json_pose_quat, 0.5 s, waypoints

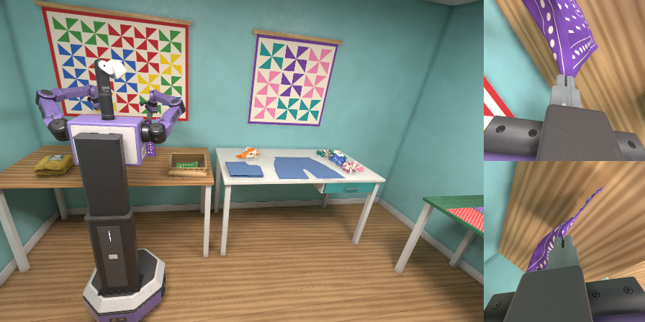R 657 -96 390, 28 29 -92, -64 -66 -40, 2. L 652 215 396, 29 -28 -92, -66 64 -40, 1. Base. Camera -1305 -464 881, 90 -20 -39, -17 -98 9
{"right": {"position": [0.657, -0.096, 0.390], "rotation": [0.190, -0.907, 0.368, -0.075], "gripper": 0.002}, "left": {"position": [0.652, 0.215, 0.396], "rotation": [0.080, -0.383, 0.901, -0.189], "gripper": 0.001}, "base": [0.000, 0.000, 0.000]}

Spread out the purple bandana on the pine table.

{"right": {"gripper": 0.005}, "left": {"gripper": 0.000}}
